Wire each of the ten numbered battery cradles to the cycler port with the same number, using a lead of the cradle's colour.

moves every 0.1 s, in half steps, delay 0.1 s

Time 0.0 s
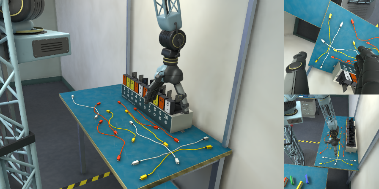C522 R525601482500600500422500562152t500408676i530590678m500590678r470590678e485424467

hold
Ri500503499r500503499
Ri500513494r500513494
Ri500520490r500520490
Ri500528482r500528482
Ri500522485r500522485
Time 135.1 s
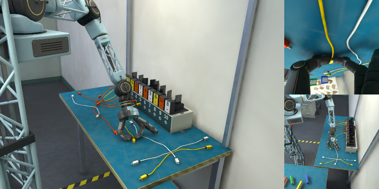C522 R488671518523584452597485520006t500485658i530625657m500514661r470624657e419515586

Rt500508494i500493506m500482488r500494505
R500500500t500510494i500491508m500481487r500492506
Rt500511494i500492507m500480487r500492506
R500492500t500510495i500492506m500481489r500492506
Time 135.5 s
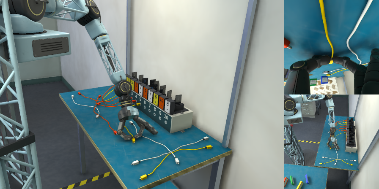C522 R488671518523584452597485520006t500484658i530618663m500514661r470618662e419515586

R498476499t500509495i500492506m500483490r500492505
R492458504501494498500i500494504m500484491r500492505
R478448509500482497500t500509494i500495503m500485491r500492505
R465446516500470497500m500486492r500494504
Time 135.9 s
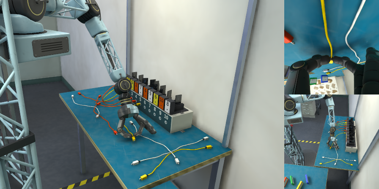C522 R487666519524584452596485522006t500484659i530610669m500513660r470610667e419510586

R454450521500464497500i500496502r500494504
R453456523500460497500i500495503r500494504
R450462523500460497500i500494503m500487492r500493504
R451464529501460496500t500508495i500495503r500493504
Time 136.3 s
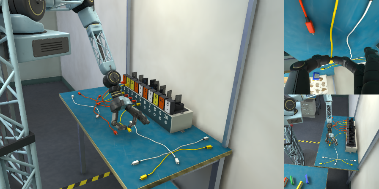C522 R479656523537584460588483544006t500484659i530605672m500513660r470602672e410497589

R454468538502460497500i500496502r500494503
R457474548501460498500i500496502
R459478559501460498500
R459482572502460497500
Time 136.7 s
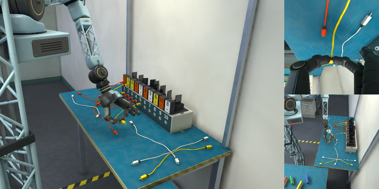C522 R470649531548583473572480567006t500484659i530599675m500513660r470595676e397490590

R461484583502460497500
R464488595502460497500
R468492603501462498500
R469496609503462500500
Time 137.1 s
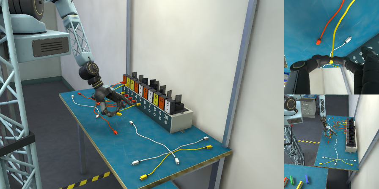C522 R462646548555583489549478584006t500484659i530598675m500513660r470595676e380487590

R472498611504462498500
R476500609504462498500
R480500610504462498500
R487498608506462499500
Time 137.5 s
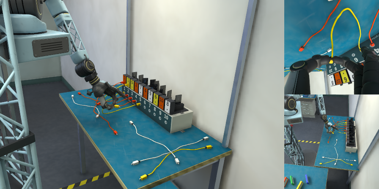C522 R456645573557582508522476595006t500484659i530598675m500513660r470595676e365486588

R491498603504460501500
R497498595504458501500
R503496590504458501500
R511496583504460501500
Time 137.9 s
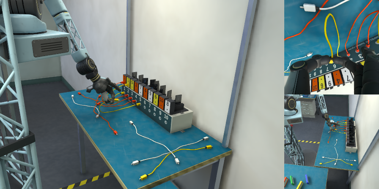C522 R454645593553582523498474597006t500484659i530598675m500513660r470595676e367485588

R518494576504460501500
R523496570504460501500
R527494568504460501500t500508494i500498500m500488493
R529496564503460502500
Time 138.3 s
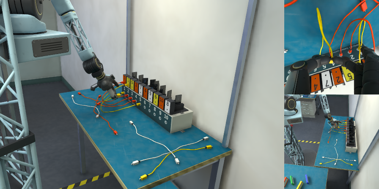C522 R456644609544581539471472591006t500484659i530598675m500513660r470595676e376483589

R531496563505460504500
R529502552505468504500i500499501
R527508538503478502500
R520510523502488501500
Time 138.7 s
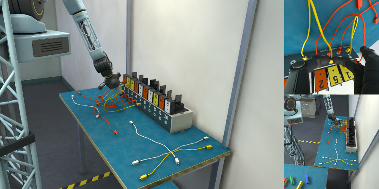C522 R462644622531580551448470580006t500484658i530596676m500513660r470595676e391482589

R510504510
hold
hold
hold
